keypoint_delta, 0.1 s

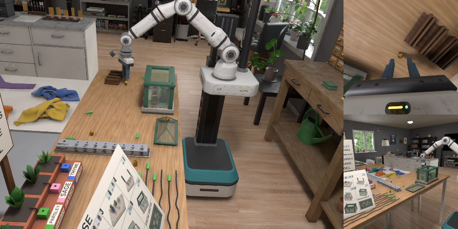R -232 666 1596, -1 100 0, -59 -1 81, 32. Base. Camera 733, 4 50 86, 100 -8 0

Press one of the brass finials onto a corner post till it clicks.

R499501500502499500502499500 B500500500
